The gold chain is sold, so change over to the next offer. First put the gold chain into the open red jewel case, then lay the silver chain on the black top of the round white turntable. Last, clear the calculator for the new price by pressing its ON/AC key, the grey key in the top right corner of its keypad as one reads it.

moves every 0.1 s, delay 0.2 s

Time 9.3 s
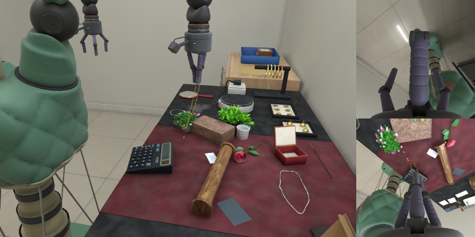C524 R513554453501600500594499465002e459428430 L400558568500600500598500479102e347448519

R537463487500511500500
R545472485500511500500
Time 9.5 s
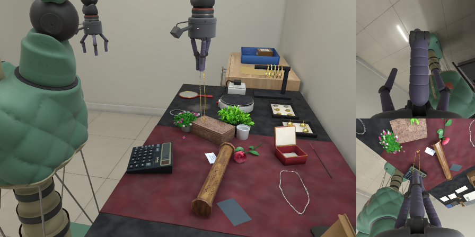C524 R516545452500600500592500460002e455425428 L400558568500600500598500479102e347448519

R554482482500512500500
R561490480500513500500
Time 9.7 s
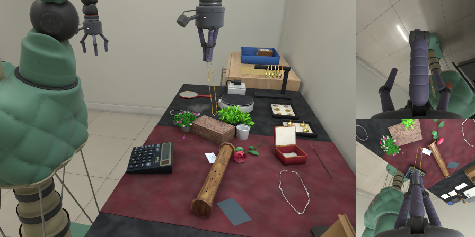C524 R522538450500600500589500454002e455425428 L400558568500600500598500479102e347448519

R566495479500513499500
R567498478500513499500
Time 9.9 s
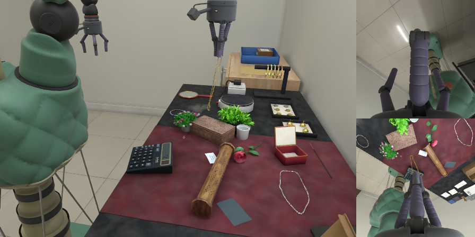C524 R530535448500600500586500449002e459426429 L400558568500600500598500479102e347448519

R568498478500513499500
R567499478500513499500
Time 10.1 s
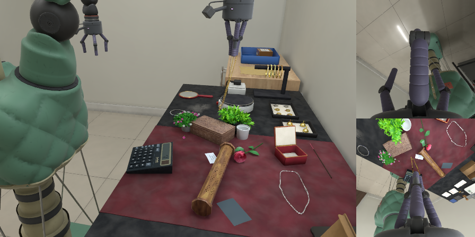C524 R541534444499600500582501442002e466430429 L400558568500600500598500479102e347448519

R566501479500513499500
R562506480500512499500
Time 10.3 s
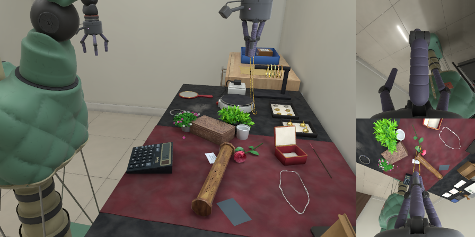C524 R552534441499600501577501436002e474435430 L400558568500600500598500479102e347448519

R556512482500511499500
R548519484500509499500
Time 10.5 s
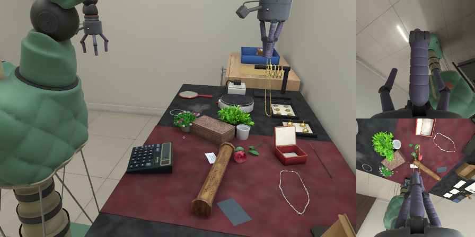C524 R563534437499600501572501431002e482442430 L400558568500600500598500479102e347448519

R539523487499507499500
R530525490499505499500
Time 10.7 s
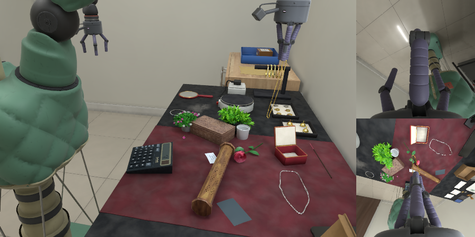C524 R574536434499600501567501426002e489450429 L400558568500600500598500479102e347448519

R521525493
R512524495500502499500
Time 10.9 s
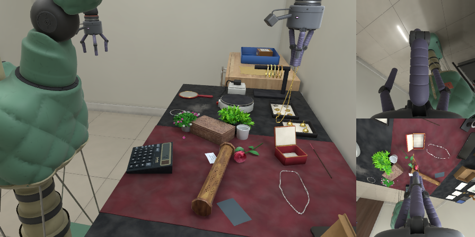C524 R581540432499600501564501423002e495458429 L400558568500600500598500479102e347448519

R506519497
R502513498
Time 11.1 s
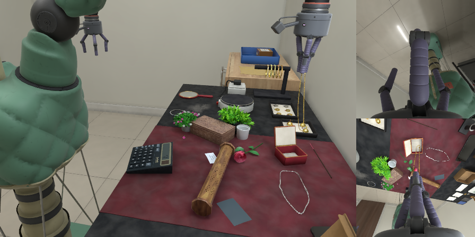C524 R585544431499600500562500422002e499465429 L400558568500600500598500479102e347448519

R501506499
hold
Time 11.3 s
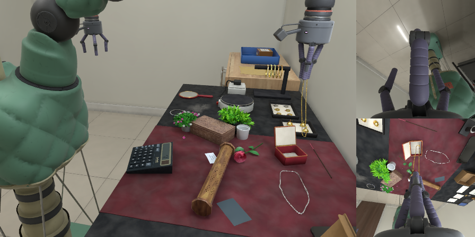C524 R587548430500600500562500421002e501468429 L400558568500600500598500479102e347448519

R499500499
hold
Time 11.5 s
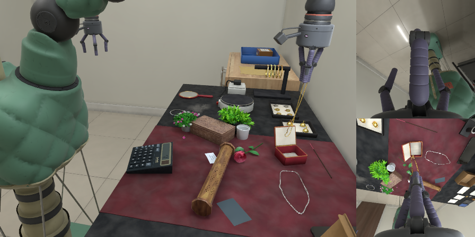C524 R587550430500600500562500421002e501469429 L400558568500600500598500479102e347448519

R498498499
hold
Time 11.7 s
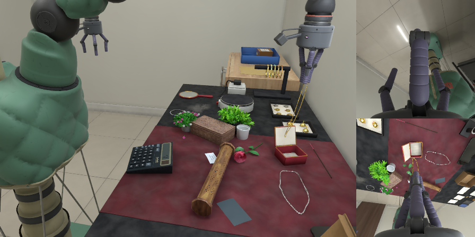C524 R587550430500600500562500421002e502469429 L400558568500600500598500479102e347448519

hold
hold
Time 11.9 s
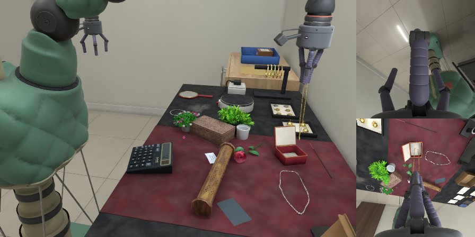C524 R587550430500600500562500421002e501469429 L400558568500600500598500479102e347448519

R498498499
hold
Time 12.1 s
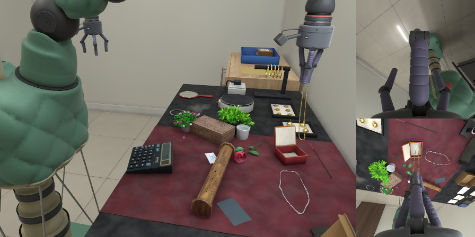C524 R587550430500600500562500421002e501469429 L400558568500600500598500479102e347448519

hold
hold
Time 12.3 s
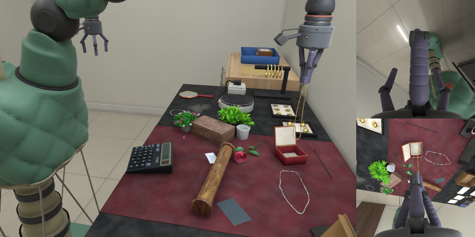C524 R587550430500600500562500421002e501469429 L400558568500600500598500479102e347448519

hold
hold
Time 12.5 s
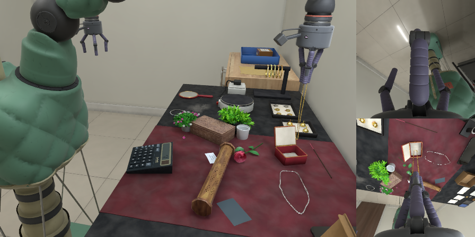C524 R587550430500600500562500421002e501469429 L400558568500600500598500479102e347448519

hold
hold
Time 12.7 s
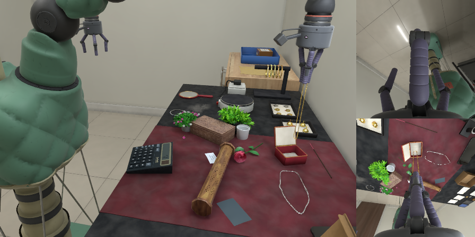C524 R587550430500600500562500421002e501469429 L400558568500600500598500479102e347448519

hold
hold
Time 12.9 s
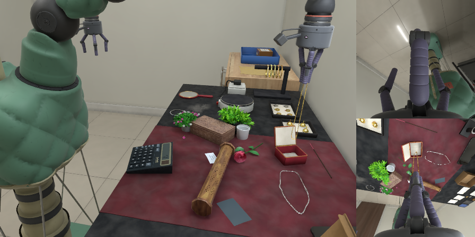C524 R587550430500600500562500421002e501469429 L400558568500600500598500479102e347448519

hold
hold
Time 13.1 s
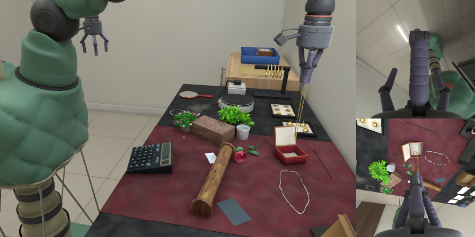C524 R587550430500600500562500421002e501469429 L400558568500600500598500479102e347448519

hold
hold
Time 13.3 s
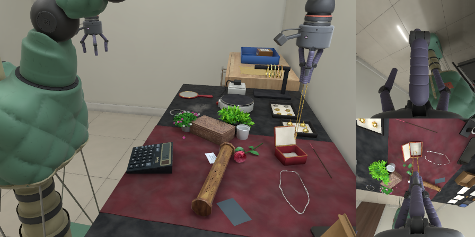C524 R587550430500600500562500421002e501469429 L400558568500600500598500479102e347448519

hold
hold
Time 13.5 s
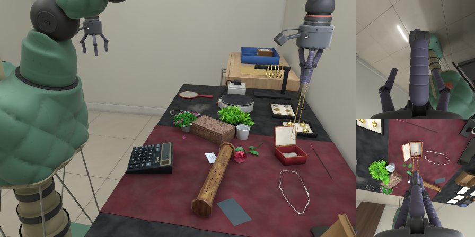C524 R587550430500600500562500421002e501469429 L400558568500600500598500479102e347448519

hold
hold
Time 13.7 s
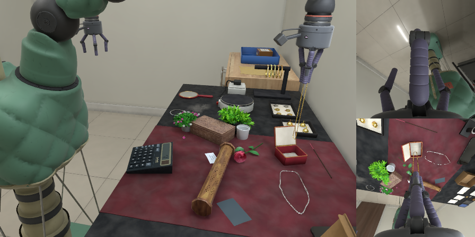C524 R587550430500600500562500421002e501469429 L400558568500600500598500479102e347448519

hold
hold
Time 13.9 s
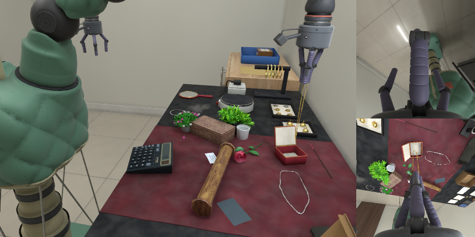C524 R587550430500600500562500421002e501469429 L400558568500600500598500479102e347448519

hold
hold
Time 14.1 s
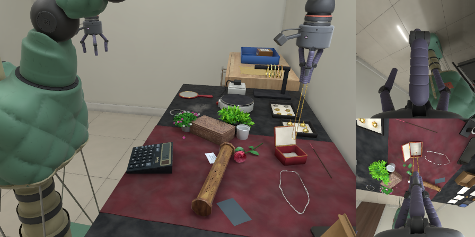C524 R587550430500600500562500421002e501469429 L400558568500600500598500479102e347448519

hold
hold
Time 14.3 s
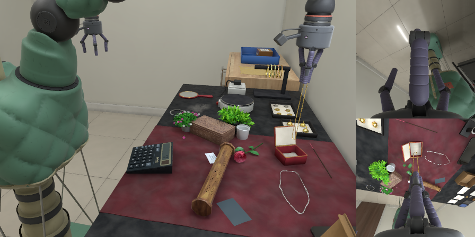C524 R587550430500600500562500421002e501469429 L400558568500600500598500479102e347448519

hold
hold
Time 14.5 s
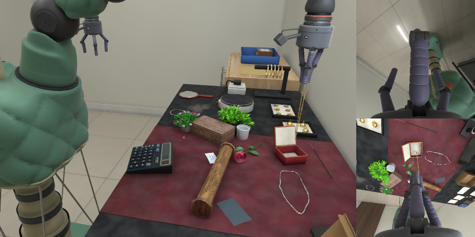C524 R587550430500600500562500421002e501469429 L400558568500600500598500479102e347448519

hold
hold
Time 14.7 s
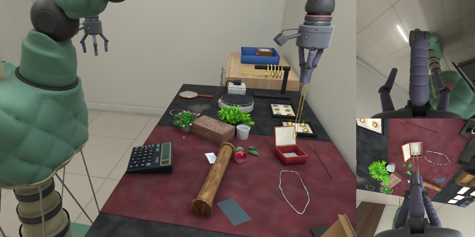C524 R587550430500600500562500421002e501469429 L400558568500600500598500479102e347448519

hold
hold
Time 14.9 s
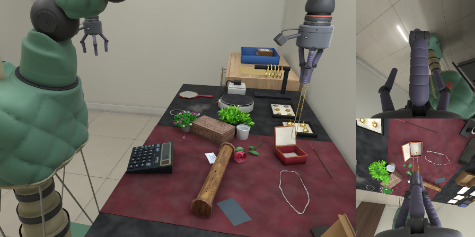C524 R587550430500600500562500421002e501469429 L400558568500600500598500479102e347448519

hold
R498502499
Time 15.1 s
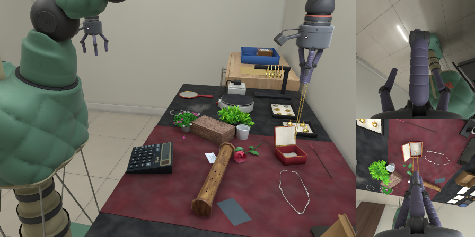C524 R587550430500600500562500421002e501469429 L400558568500600500598500479102e347448519

R498508499
R499520498
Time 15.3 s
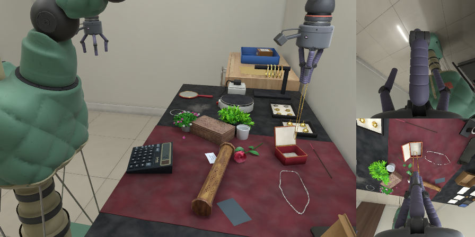C524 R587550430500600500562500421002e501469429 L400558568500600500598500479102e347448519

R499531498
R500541498
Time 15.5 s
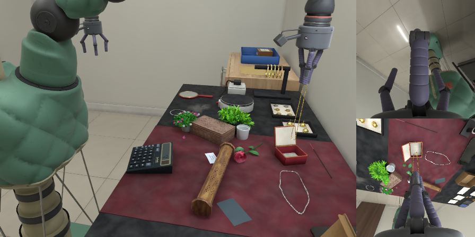C524 R587551430500600500562500421002e502469429 L400558568500600500598500479102e347448519

R500548498
R499552498
